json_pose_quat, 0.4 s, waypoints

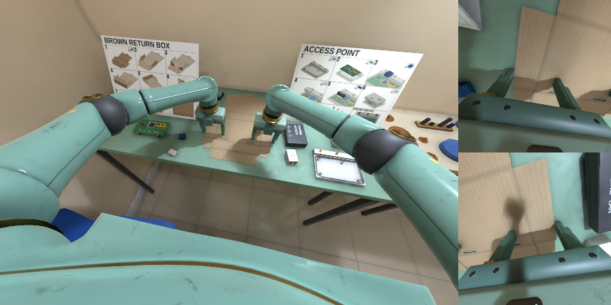R 563 -52 834, -1 4 -100, 0 -100 -4, 76. L 564 168 834, 0 -4 -100, -1 -100 4, 77. Base. Camera 138 13 1352, 53 10 -84, 19 -98 0
{"right": {"position": [0.563, -0.052, 0.834], "rotation": [0.021, -1.000, 0.000, 0.003], "gripper": 0.076}, "left": {"position": [0.564, 0.168, 0.834], "rotation": [0.019, 1.000, -0.005, -0.001], "gripper": 0.077}, "base": [0.000, 0.000, 0.000]}

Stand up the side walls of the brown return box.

{"right": {"position": [0.538, -0.052, 0.835], "rotation": [0.030, -1.000, 0.002, 0.001], "gripper": 0.075}, "left": {"position": [0.540, 0.162, 0.835], "rotation": [0.024, 1.000, -0.006, -0.004], "gripper": 0.076}}
